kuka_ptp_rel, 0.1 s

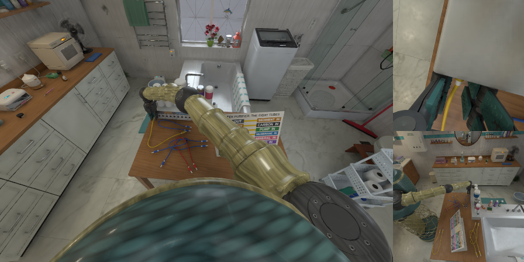R joints 83 -7 46 30 -54 -64 54, 965 67 851, -1 0 -100, -39 -92 0, 23. Torso joints 820. Base. Head -18 52. Camera 123 -24 1661, 59 -19 -79, -31 -95 0

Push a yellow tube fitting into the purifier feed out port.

PTP_REL {A1 -0.03, A2 -0.05, A3 0.00, A4 -0.14, A5 0.06, A6 -0.07, A7 -0.08}
